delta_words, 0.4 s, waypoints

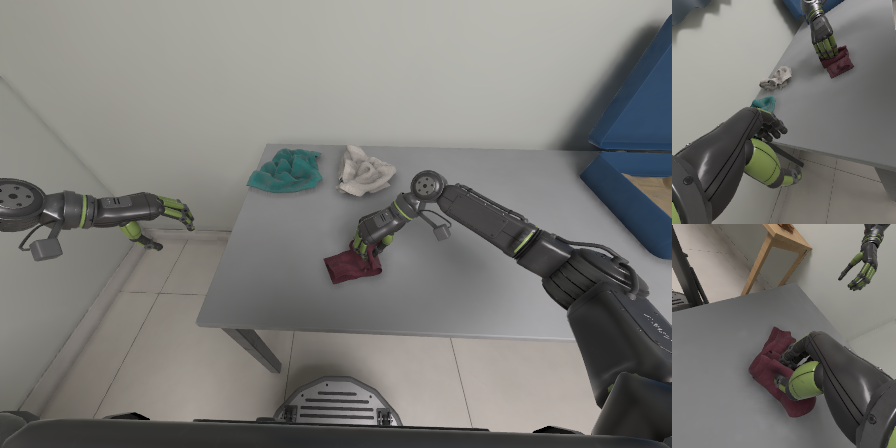R 91 536 348, -6 100 -2, -96 -6 -27, 7, tips 16 38 123, 21 60 126, 4 59 125, -13 54 122, -28 55 109. L -361 432 329, 16 98 12, -77 20 -61, 60, tips 15 -10 125, 21 -84 126, 4 -84 125, -12 -85 121, -28 -87 109. Base. Head 1 50. Camera 1331, 0 77 64, 100 0 0

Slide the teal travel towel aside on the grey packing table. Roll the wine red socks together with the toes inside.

R right 3 down 2 away 1 tipaway 0 close 7t500510497i500492497m500497499r500501500l500502500 L right 0 tipright 1 open 1t500501500i500500500m500500500r500499500l500500500 B500500500
